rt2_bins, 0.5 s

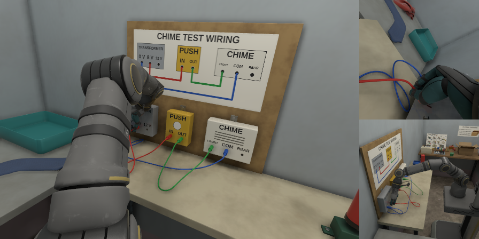R 549 310 942, 21 -3 -98, 0 100 -3, 0, tips 18 33 103, 18 43 104, 5 48 105. Base. Camera -29 -121 1243, 88 35 -33, 40 -91 9

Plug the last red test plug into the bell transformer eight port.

0 136 127 128 127 127 128 255 128 128 128 128 128 128 128 128 128 128 128 128
